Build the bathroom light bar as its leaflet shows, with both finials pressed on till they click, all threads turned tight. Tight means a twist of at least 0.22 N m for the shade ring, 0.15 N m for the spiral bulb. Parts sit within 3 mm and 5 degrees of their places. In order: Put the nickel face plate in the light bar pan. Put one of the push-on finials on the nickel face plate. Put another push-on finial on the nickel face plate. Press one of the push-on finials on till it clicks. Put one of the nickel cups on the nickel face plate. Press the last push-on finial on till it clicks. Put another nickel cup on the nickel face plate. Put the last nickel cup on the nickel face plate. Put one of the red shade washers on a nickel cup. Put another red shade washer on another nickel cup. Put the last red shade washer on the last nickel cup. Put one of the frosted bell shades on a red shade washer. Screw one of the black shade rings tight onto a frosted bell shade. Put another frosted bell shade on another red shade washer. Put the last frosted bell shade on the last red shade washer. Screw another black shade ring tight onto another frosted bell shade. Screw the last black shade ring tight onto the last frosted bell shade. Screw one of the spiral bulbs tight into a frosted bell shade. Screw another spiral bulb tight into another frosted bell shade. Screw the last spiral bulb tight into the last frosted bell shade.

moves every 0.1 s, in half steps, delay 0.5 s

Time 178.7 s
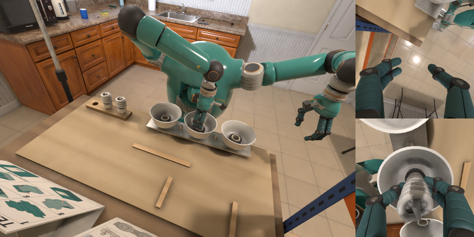C541 R534619386500600500458500409033t500475645i512525646m488524646e467532401 L626597363501600500489500599055t500536646i512464647m488464646e667554423

Rt500499500i500502500m500501500
R501494497t500498500i500503500m500503500
R502476499t500498499i500504500m500504500
R500450500t500493499i500508500m500508500
R500418500t500492499m500509500
R498396501501498502500t500492500i500505500e482482520
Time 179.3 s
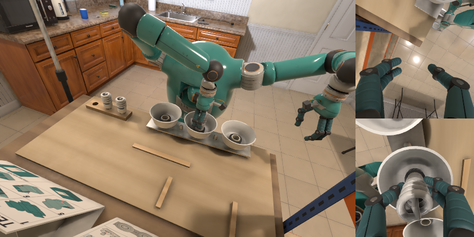C541 R534619385501600500454500411035t500473646i512526646m488525646e467532401 L626598363501600500489500599055t500536646i512464647m488464646e667554422

R485392507501488502500t500497500e469486522
R463406513500474500500t500500501i500502501e454500517
R425444523500450500500e419522513
R392486531501428502500i500501500
R377506536501418502500
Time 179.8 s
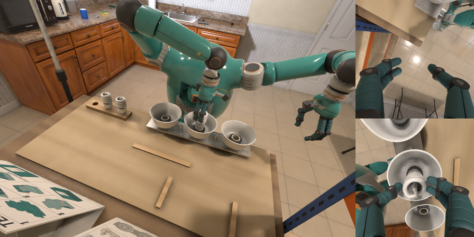C541 R534605385501600500454500411053t500464645i512534646m488534646e465528405 L626598363501600500489500599055t500536646i512464647m488464646e667554422

R378514538500418500500
R381514539502418499500e391548563
R381514536501416502500e400540581
R381514536501416502500e409542592
R381512539501416502500e417548601
